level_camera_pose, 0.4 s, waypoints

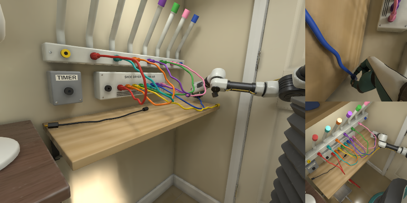R 307 158 976, 26 61 75, -96 10 26, 6, tips 16 33 124, 16 61 125, 7 45 63, -10 43 56, -22 42 51. Base. Camera 979, 1 20 98, 100 -3 0
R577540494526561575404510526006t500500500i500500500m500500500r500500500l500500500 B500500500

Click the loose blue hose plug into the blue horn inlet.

R574530492527563573404522517000t501513496i502488496m500499500r500499500l501500500
